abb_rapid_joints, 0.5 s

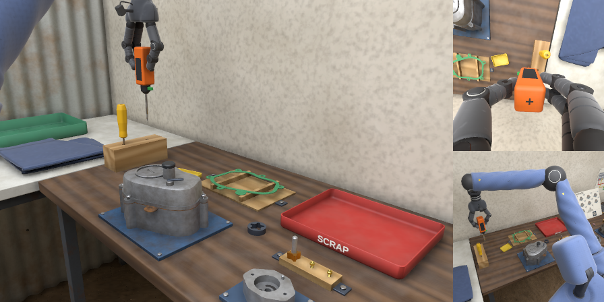R joints 142 -2 -125 74 -72 60 74, 781 121 1138, -1 1 -100, 9 100 1, 36, tips 0 -29 176, 15 30 178, -15 30 178. Torso joints 457. Camera 17 -756 1238, 76 57 -31, 60 -80 0
MoveAbsJ [141.6,-2.0,-125.3,74.2,-71.6,59.8,74.3], vmax, fine, tool0;
g_MoveTo 36.1;
Set_thumb [0.0,-28.9,175.8];
Set_index [15.2,29.7,177.6];
Set_middle [-15.2,29.7,177.7];
Set_torso [456.8];

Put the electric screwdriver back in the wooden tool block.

MoveAbsJ [135.3,-6.2,-124.3,68.5,-71.3,55.8,79.3], vmax, fine, tool0;
g_MoveTo 20.9;
Set_thumb [0.0,-8.8,169.0];
Set_index [15.2,13.2,172.5];
Set_middle [-15.2,13.3,172.5];
